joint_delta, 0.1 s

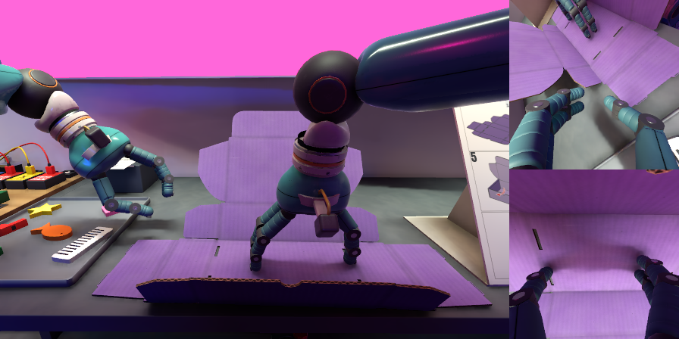R joints 85 41 -79 93 71 -75 -19, 510 -71 19, 19 2 -98, -2 100 2, 121, tips 0 -70 145, 12 69 147, -12 68 147. L joints 73 50 -58 58 119 -71 -40, 595 170 71, 2 -68 -74, -62 57 -54, 28, tips 0 23 145, 12 -22 146, -12 -22 146. Torso joints 470. Base. Head 0 17. Camera 200 0 246, 96 0 -30, 0 -100 0

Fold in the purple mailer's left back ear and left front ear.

R493497493500495501510485t500505501i500491503m500500501 L512496462503494531733501t500500500i500500500m500500500 T499 B500500500
